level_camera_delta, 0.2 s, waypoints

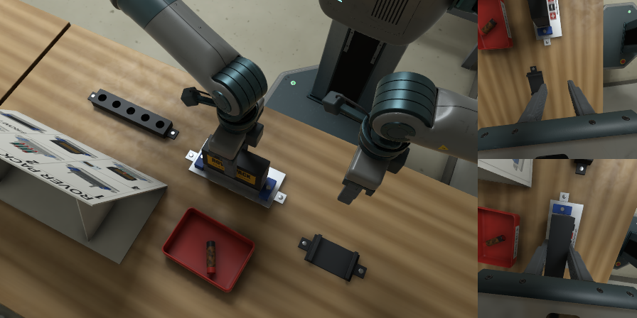R 2 797 367, -1 100 -2, 45 3 89, 40. L 209 710 283, 0 100 0, 45 0 89, 48. Camera 879, 1 91 42, 100 -1 0

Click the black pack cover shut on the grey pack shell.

R500502499502500500490 L500500500
